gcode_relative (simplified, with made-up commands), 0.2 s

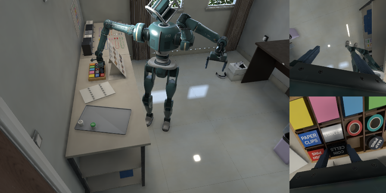R 166 -620 847, 0 0 -100, -88 -48 0, 55. L 313 475 1216, 0 0 -100, 0 -100 0, 110. Base. Camera 1562 350 1984, -69 -24 -68, -32 95 0

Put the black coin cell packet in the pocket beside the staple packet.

T1 G91 G1 X2.2 Y1.7 Z0.5 A0.0 B0.0 C0.0 S65.3
